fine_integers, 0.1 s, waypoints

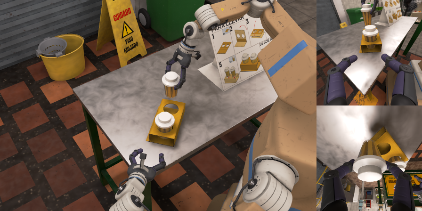R 509 -178 154, 24 32 -92, -80 61 0, 64, tips 0 -40 146, 0 40 146. L 436 150 99, 20 -92 -35, -98 -20 -2, 59, tips 0 38 146, 0 -38 146. Base. Camera 71 785 1126, 32 -61 -73, -89 -45 -1
50859,-17795,15384,-12293,24795,2558,6355,0,-4000,14570,0,4015,14642,43608,15034,9888,16335,-13483,11572,5938,0,3829,14585,0,-3769,14623,0,0,0

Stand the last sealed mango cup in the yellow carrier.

49857,-15603,15390,-13779,24107,2965,4909,0,-2884,14426,0,2147,14361,43609,15008,9902,16398,-13456,11537,5977,0,3844,14586,0,-3803,14626,-2,-3,1
